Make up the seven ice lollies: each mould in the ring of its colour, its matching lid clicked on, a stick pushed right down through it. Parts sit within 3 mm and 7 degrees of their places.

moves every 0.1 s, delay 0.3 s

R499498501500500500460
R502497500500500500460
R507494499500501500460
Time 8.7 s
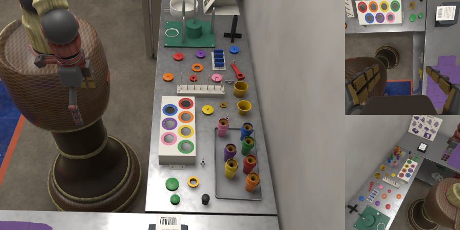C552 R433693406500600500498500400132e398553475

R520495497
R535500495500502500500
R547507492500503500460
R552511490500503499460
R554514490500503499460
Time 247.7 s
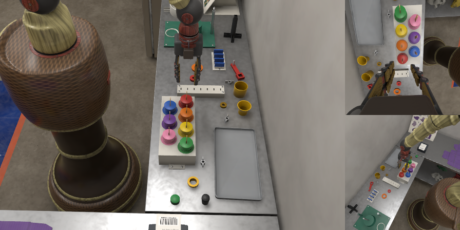C552 R511721463500600500400500504050e448570477

hold
hold
hold
hold
hold
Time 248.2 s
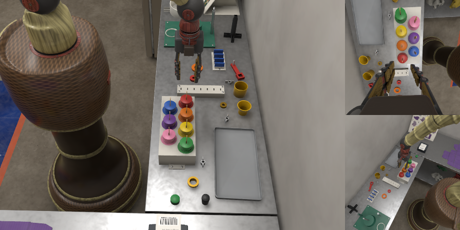C552 R511719463500600500400500504050e447568478

hold
hold
hold
hold
hold
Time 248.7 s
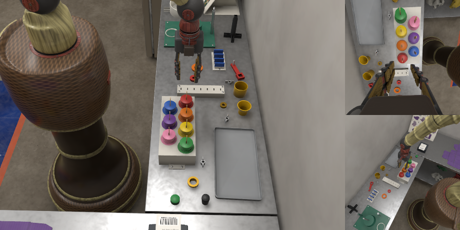C552 R511719463500600500400500504050e447568478

done
